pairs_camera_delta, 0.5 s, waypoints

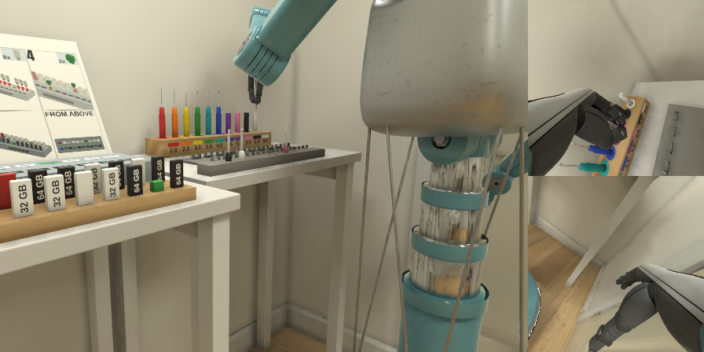R 524 182 1166, -3 98 20, -61 -17 78, 96, tips 15 -12 123, 21 106 124, 4 106 125. L -21 -227 1198, -3 98 21, 27 21 -94, 4, tips 15 -37 124, 24 -55 125, 6 -56 125. Base. Camera 962, 2 -98 -19

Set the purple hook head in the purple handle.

R: position x=+0 y=+0 z=+0 thumb thumb_x=+0 thumb_y=+0 thumb_z=+0 index index_x=+0 index_y=+0 index_z=+0 | L: position x=-84 y=-15 z=+27 rotation rx=+0.9 ry=-5.2 rz=-0.7 grip=-4 thumb thumb_x=+1 thumb_y=-11 thumb_z=-4 index index_x=-1 index_y=+6 index_z=-2 middle middle_x=+0 middle_y=+6 middle_z=-3 | base forward=+0 left=+0 turn_left=+0.0
